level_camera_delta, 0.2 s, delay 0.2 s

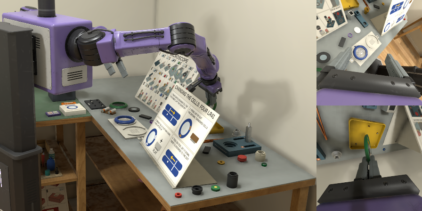R 251 600 1915, 19 86 48, -64 -26 72, 8. L -158 523 2030, 46 71 -53, -48 -30 -82, 94. Base. Camera 742, 1 31 95, 100 -4 0

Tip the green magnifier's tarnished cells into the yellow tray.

R500542501500500498492 L499500500 B500500500
